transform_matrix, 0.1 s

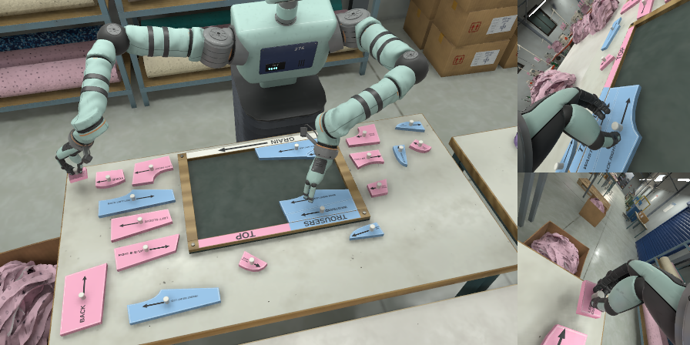R 391 -701 58, -1 0 -100, -26 -97 0, 6, tips 13 28 105, 20 46 105, 6 47 105. L 609 -46 48, 0 0 -100, -84 55 0, 32, tips 13 -17 104, 20 -62 105, 5 -62 106. Base. Camera 1296 -328 990, -64 12 -76, 20 98 -1
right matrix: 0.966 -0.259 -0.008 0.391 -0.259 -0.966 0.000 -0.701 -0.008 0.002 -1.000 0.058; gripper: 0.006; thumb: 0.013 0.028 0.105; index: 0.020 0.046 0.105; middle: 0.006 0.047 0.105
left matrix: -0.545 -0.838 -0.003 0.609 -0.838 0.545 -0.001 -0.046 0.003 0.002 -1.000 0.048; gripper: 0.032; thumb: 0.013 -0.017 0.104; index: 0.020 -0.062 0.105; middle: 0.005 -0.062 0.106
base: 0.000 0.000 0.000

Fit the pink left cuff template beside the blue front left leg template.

right matrix: 0.966 -0.258 -0.024 0.409 -0.258 -0.966 -0.004 -0.676 -0.022 0.010 -1.000 0.062; gripper: 0.000; thumb: 0.013 0.032 0.103; index: 0.020 0.044 0.105; middle: 0.006 0.045 0.104
left matrix: -0.416 -0.909 -0.004 0.609 -0.909 0.416 -0.001 -0.016 0.002 0.003 -1.000 0.053; gripper: 0.033; thumb: 0.013 -0.016 0.105; index: 0.020 -0.063 0.105
